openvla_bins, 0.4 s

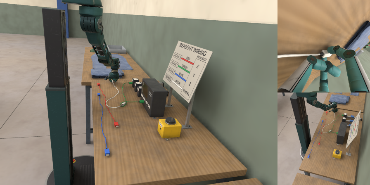R -247 -103 1858, -20 47 86, -10 -88 46, 29, tips 0 29 106, 17 10 152, -17 10 152. Base. Camera 620, 9 -93 -37

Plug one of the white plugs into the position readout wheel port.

128 128 128 128 128 128 15 128 128 128 118 122 123 139 122 123 128 128 128
